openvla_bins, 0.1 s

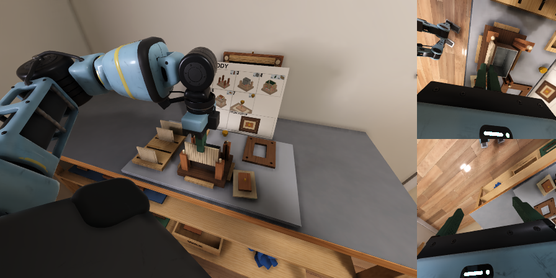R 301 102 114, 0 77 64, -77 -41 50, 110. L -20 21 448, 0 77 64, 32 -60 73, 5. Head 40 39. Camera 1291, 0 -77 -64

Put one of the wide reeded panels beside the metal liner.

128 128 128 128 128 128 255 128 134 133 128 128 128 0 128 128
